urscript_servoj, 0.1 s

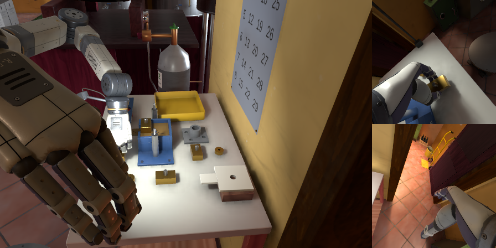R joints 97 13 -57 78 55 -106 52, 624 -35 398, 0 0 -100, 100 0 0, 96, tips 15 -12 123, 21 106 124, 4 106 125, -13 107 122, -28 104 102. L joints 68 94 -90 124 97 -49 -39, 351 353 45, -9 15 -99, -46 87 17, 29, tips 15 -25 124, 24 -70 125, 7 -70 125, -10 -43 56, -22 -42 51. Torso joints 638. Base. Camera 785 -161 598, -30 77 -56, 92 38 3
servoj([1.6919, 0.2250, -0.9946, 1.3698, 0.9573, -1.8471, 0.9044]) # right
rq_move(0) # right
set_thumb([0.015, -0.012, 0.123]) # right
set_index([0.021, 0.106, 0.124]) # right
set_middle([0.004, 0.106, 0.125]) # right
set_ring([-0.013, 0.107, 0.122]) # right
set_little([-0.028, 0.104, 0.102]) # right
servoj([1.1952, 1.6437, -1.5698, 2.1706, 1.6907, -0.8587, -0.6808]) # left
rq_move(177) # left
set_thumb([0.015, -0.025, 0.124]) # left
set_index([0.024, -0.070, 0.125]) # left
set_middle([0.007, -0.070, 0.125]) # left
set_ring([-0.010, -0.043, 0.056]) # left
set_little([-0.022, -0.042, 0.051]) # left
set_torso([0.638])
set_base([0.000, 0.000, 0.0000])

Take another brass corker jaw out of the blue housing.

servoj([1.6912, 0.2270, -0.9937, 1.3738, 0.9579, -1.8482, 0.9060]) # right
servoj([1.1603, 1.6228, -1.5955, 2.1593, 1.6550, -0.8044, -0.6777]) # left
rq_move(216) # left
set_thumb([0.018, -0.053, 0.114]) # left
set_index([0.022, -0.055, 0.121]) # left
set_middle([0.006, -0.056, 0.120]) # left
set_ring([-0.010, -0.042, 0.056]) # left
set_little([-0.021, -0.041, 0.051]) # left
set_base([0.000, 0.000, -0.0001])
